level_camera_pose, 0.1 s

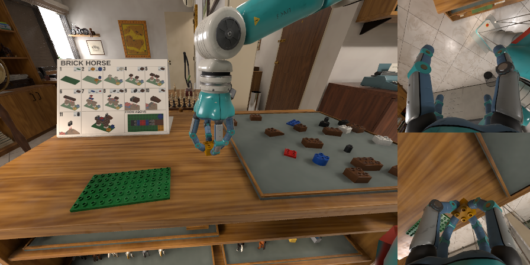R 30 182 282, -1 100 -2, 20 -2 -98, 25, tips 0 -19 122, 19 0 122, 0 19 123, -19 0 122. L -399 -209 -93, 0 100 0, 82 0 58, 126, tips 0 73 123, 73 0 123, 0 -73 123, -73 0 123. Base. Head -35 28. Camera 1098, 0 46 89, 100 0 0
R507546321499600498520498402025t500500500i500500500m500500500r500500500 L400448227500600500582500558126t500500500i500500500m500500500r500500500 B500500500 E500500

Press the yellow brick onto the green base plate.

R495546315498600498518498402010t500529481i461500470m500460467r539500468 L400448227501600500582500558126
